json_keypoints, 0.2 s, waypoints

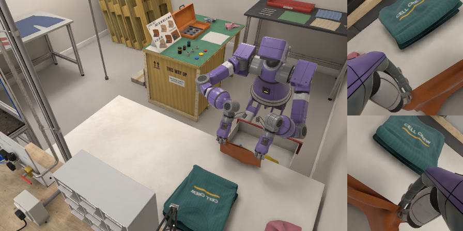R 549 -58 924, -20 0 -98, 98 1 -20, 0, tips 16 42 123, 21 56 125, 4 57 125, -12 52 122. L 546 144 930, -20 0 -98, -98 -1 20, 0, tips 16 -44 121, 21 -57 125, 4 -55 123, -13 -54 122. Base. Camera 1580 289 2067, -62 -42 -67, -55 83 -2
{"right": {"points": [573.1, -57.3, 1041.8, 539.0, -57.8, 926.2, 558.7, -57.6, 922.2], "thumb": [15.9, 41.6, 122.6], "index": [21.0, 56.5, 125.4], "middle": [4.1, 57.0, 124.8], "ring": [-12.3, 52.0, 121.8]}, "left": {"points": [569.6, 144.4, 1047.7, 535.8, 143.7, 932.2, 555.4, 143.9, 928.2], "thumb": [16.3, -44.4, 121.3], "index": [21.1, -57.1, 124.7], "middle": [4.1, -54.9, 123.4], "ring": [-12.9, -53.8, 121.7]}, "base": [0.0, 0.0, 0.000]}

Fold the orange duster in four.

{"right": {"points": [592.8, -57.4, 1028.4, 552.9, -57.8, 914.7, 572.3, -57.6, 909.7], "thumb": [16.5, 52.9, 118.3], "index": [20.4, 47.0, 122.2], "middle": [4.5, 53.0, 123.0], "ring": [-12.3, 52.5, 121.8]}, "left": {"points": [589.7, 143.7, 1031.3, 549.8, 143.5, 917.7, 569.2, 143.7, 912.7], "thumb": [17.0, -52.0, 118.5], "index": [20.0, -49.9, 122.5], "middle": [4.2, -55.1, 123.3], "ring": [-12.9, -54.4, 121.7]}, "base": [0.1, 0.0, 0.000]}
